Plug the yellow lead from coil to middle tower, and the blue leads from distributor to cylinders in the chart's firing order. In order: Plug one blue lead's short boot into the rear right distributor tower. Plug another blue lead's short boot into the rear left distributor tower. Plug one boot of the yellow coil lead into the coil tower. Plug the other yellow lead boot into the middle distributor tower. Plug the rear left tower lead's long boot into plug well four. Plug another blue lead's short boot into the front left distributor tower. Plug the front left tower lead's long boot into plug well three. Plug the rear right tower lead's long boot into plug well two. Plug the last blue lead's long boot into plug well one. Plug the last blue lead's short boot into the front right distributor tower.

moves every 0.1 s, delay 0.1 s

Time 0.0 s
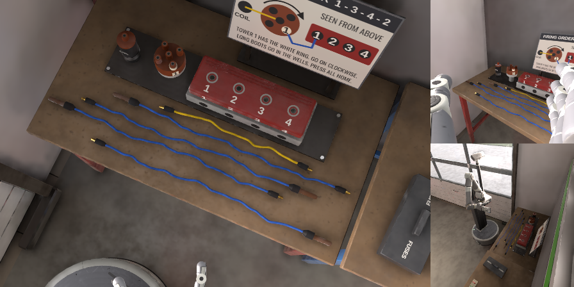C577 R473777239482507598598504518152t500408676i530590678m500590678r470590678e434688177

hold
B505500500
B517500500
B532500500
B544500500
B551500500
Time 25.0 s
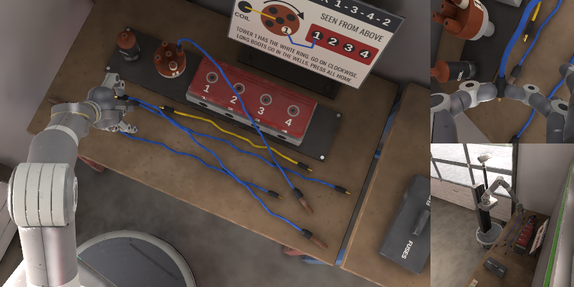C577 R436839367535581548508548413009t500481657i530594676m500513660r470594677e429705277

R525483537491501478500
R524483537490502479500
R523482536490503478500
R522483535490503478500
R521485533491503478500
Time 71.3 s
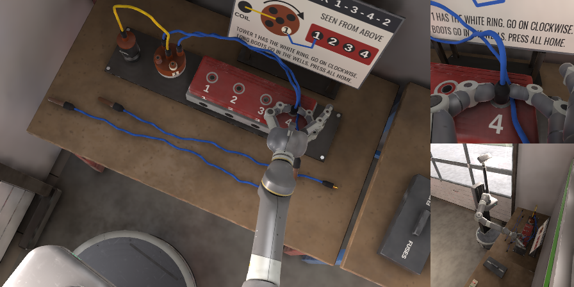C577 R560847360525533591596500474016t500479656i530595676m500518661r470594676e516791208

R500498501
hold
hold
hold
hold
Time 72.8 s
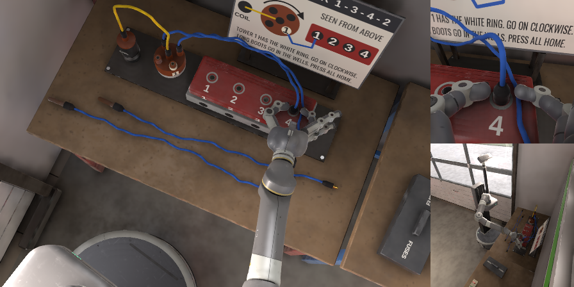C577 R560847361525533591596501474033t500471658i530622660m500528660r470621660e516792208

Ri500501499
Rm500500501
Rm500499501
R497499493
R495497485m500499500
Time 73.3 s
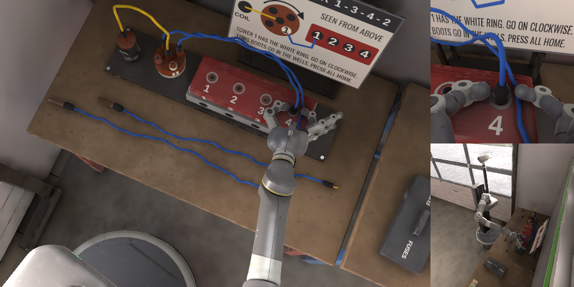C577 R560847361525533591596501474033t500471658i530625657m500528660r470622660e516792208

R494495478499499501500m500499500
R493495477497497501500m500499500
R494495480493493500500
R495495483489490498500m500499500
R496494484485489497500
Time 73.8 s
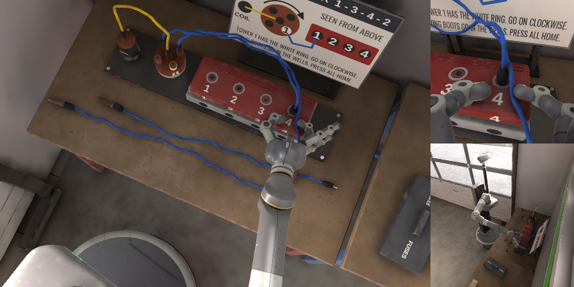C577 R557845350520538590598500478032t500471658i530625657m500527660r470622660e515782200

R496495484482488496500e495432524
R496495485480487494500e491437528
R494498480478486493500e487439532
R491499476477485491500e482440535
R489501472477484491500e479446535
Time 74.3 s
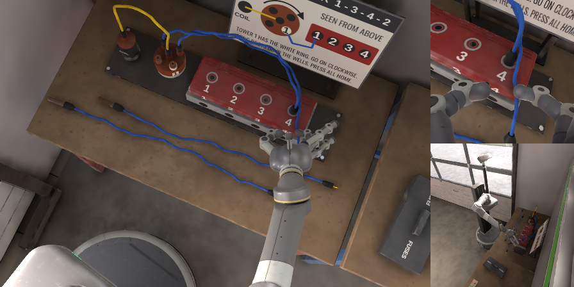C577 R554844338506567574599484507032t500471658i530625657m500526660r470622660e510742214

R488503470476484491500e477453535
R488503471475484490500
R488503474475485489500
R487503475476485489500
R486504474476485488500
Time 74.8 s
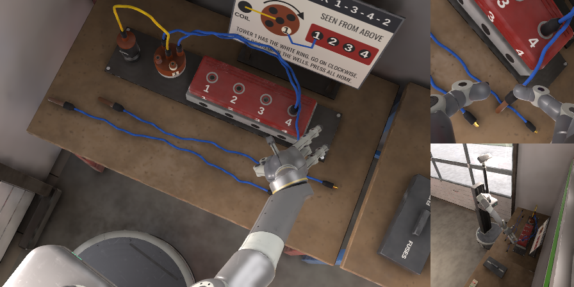C577 R548846321505591541587475543032t500471658i530625657m500526660r470622660e496721232

R487506473477485487500
R488508473477485487500
R492512474477485487500
R496514477478486486500
R500517482481489488500
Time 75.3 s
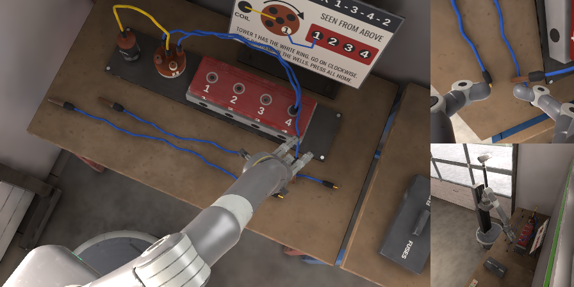C577 R543851306520597510566479572032t500471658i530625657m500526660r470622660e483713248

R502517487484491491500
R503518492488494494500
R502517497493496497500
R501510501
hold
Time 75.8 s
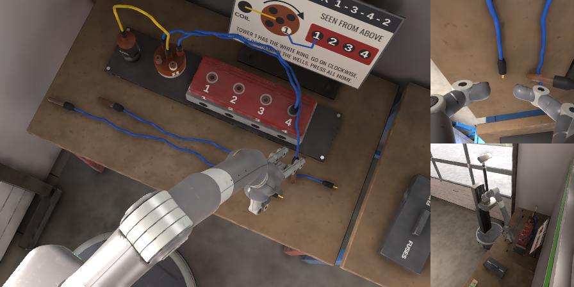C577 R544860299534593491552489585032t500471658i530625657m500526660r470622660e477717264

R500500500499500499500
hold
hold
R502508500499502500500m500499500r500503497
R504516500499505500500t500502499i500498502m500496499r500502498
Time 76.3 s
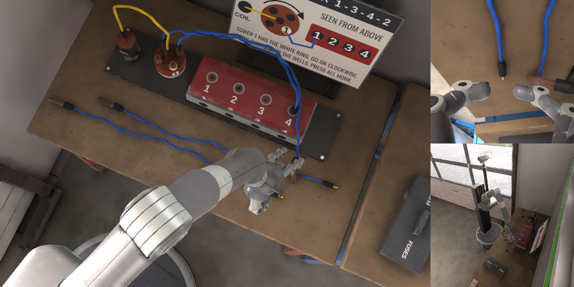C577 R544861299535593490551490585032t500471658i530625657m500526660r470622660e476718266

R505522501499505500500t500500499i500499500m500499500r500503497
R505523501499503499500t500501500r500505496
R503519499499502499500i500501499e507516508
R502514499i500503497r500504497e506510503
R502510499i500503497e504508503
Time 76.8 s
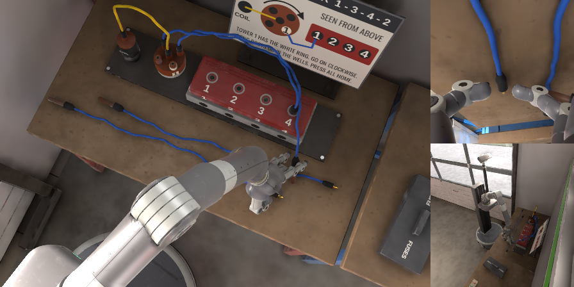C577 R547872299535592485557492582029t500472658i530620661m500525660r470624658e480727272

R501508500i500505496r500501499e502506503
Rr500502498e501503502
Rt500500501i500505496r500500499
Ri500503497
Rr500501499
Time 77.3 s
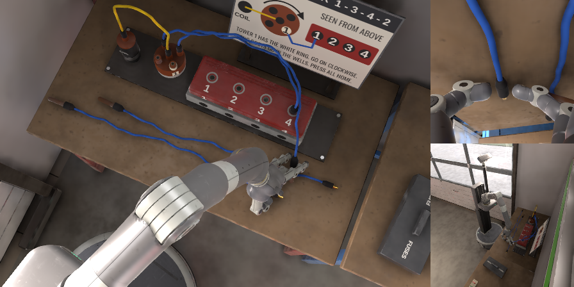C577 R547874299535592485557492581028t500473657i530624658m500525660r470624658e481729272

R500504501t500501502m500497500r500502498
Rt500504501m500495500
Rm500495500
Rm500495500
Rt500502501m500495500
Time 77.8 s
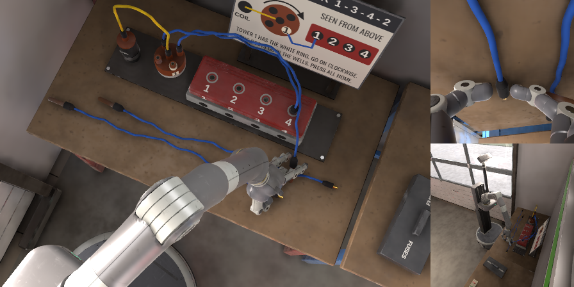C577 R547874299535592485557492581022t500475657i530625657m500521660r470621660e481729272

Rt500502501m500495500
Rt500503501m500498500
Rt500503501m500501500
Rt500503501
Rt500500501i500499501m500496498
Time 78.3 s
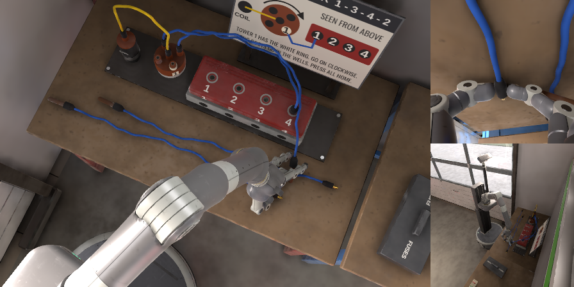C577 R547875299535592485557492581015t500479656i530625656m500517660r470621661e481729272

Rt500506498i500494505m500484492r500501499
Rt500511494i500493506m500476485r500497502
Rt500514492i500492506m500475483r500494505
Rt500515493i500492506m500475484r500494505
Ri500492506r500495503
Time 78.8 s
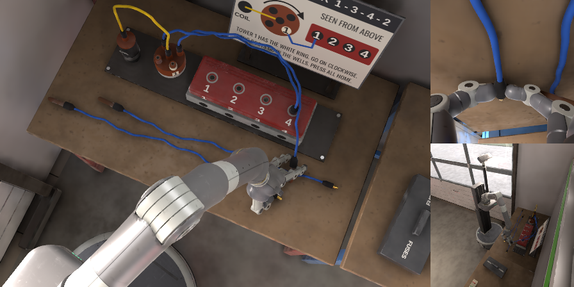C577 R547875299535592485557491581010t500480655i530619661m500514659r470614666e481729273

Ri500492506r500496503
Ri500492506m500474483r500496503
R499502500r500495503
R498496497i500492505r500498501
R497487494
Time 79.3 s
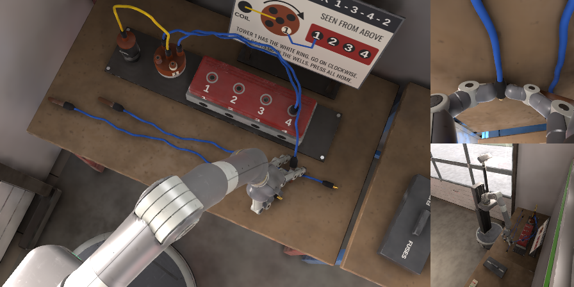C577 R547874299536592486557490581010t500481656i530616664m500514660r470606671e480728272

R496479492i500492505m500475483r500497501
R496475491t500510495i500492505m500480487r500494503
R497476491501500500500t500507498i500492505m500485491r500492505
R498476490504500500500t500505498i500492505m500488492r500492504
R507475486509503499500i500491504r500496502
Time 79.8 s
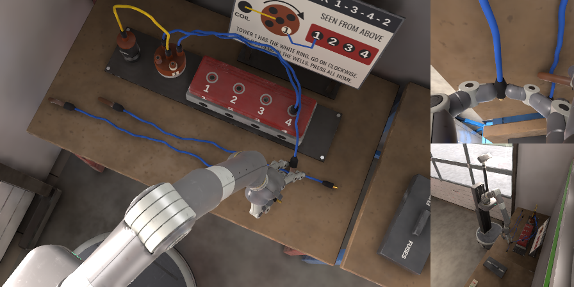C577 R545863295536593487557489582010t500480656i530603672m500514660r470601674e476717265

R519474481514506497500t500507497i500493503m500486491r500500499
R528475479518509496500t500508497i500495502m500485491r500499500
R532476480520512496500r500498501
R528478487521513495500t500509495m500483489r500496501
R520481496520513495500t500511494m500480487r500498501
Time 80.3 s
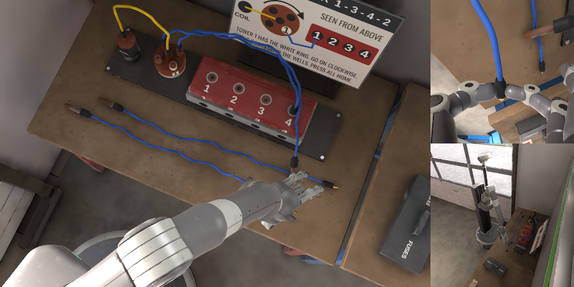C577 R558849286541591509567463564010t500480657i530594676m500514660r470596676e478708247

R505484510520514496500t500513493m500478485
R489487523520514497500t500514493m500475483
R476490533518513499500t500515492m500474482
R468493539515511501500t500516492m500473481
R465495540513510502500
